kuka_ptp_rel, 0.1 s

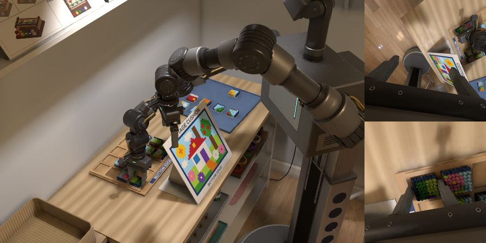R joints 66 20 -91 47 -59 -7 -110, 639 -238 35, 12 12 -99, 70 -72 0, 53. L joints 136 -13 -139 83 -31 50 -166, 536 -19 435, 0 0 -100, 0 -100 0, 110. Torso joints 846. Base. Camera 786 1043 1330, -21 -76 -61, -96 29 -3

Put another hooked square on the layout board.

R: PTP_REL {A1 0.31, A2 0.44, A3 0.23, A4 1.09, A5 -0.50, A6 -0.33, A7 0.55}
